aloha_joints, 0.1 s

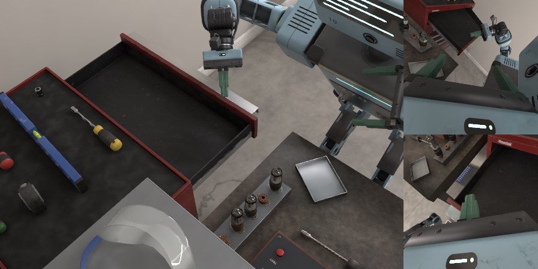R joints 1 82 60 136 -74 63 -2, 421 -302 149, 55 54 -64, 71 -71 1, 0. L joints 116 33 -23 133 -77 81 53, 338 58 310, 19 -88 -44, -83 -39 41, 110. Torso joints 295. Camera 1026 290 1052, -40 -47 -79, -69 72 -8
[2.025, 0.580, -0.408, 2.319, -1.350, 1.411, 0.929, 1.00, 0.020, 1.436, 1.052, 2.378, -1.288, 1.096, -0.026, 0.00, 0.295]

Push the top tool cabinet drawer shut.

[2.022, 0.581, -0.409, 2.322, -1.352, 1.410, 0.929, 1.00, 0.012, 1.250, 1.166, 2.378, -1.262, 1.283, -0.107, 0.00, 0.296]
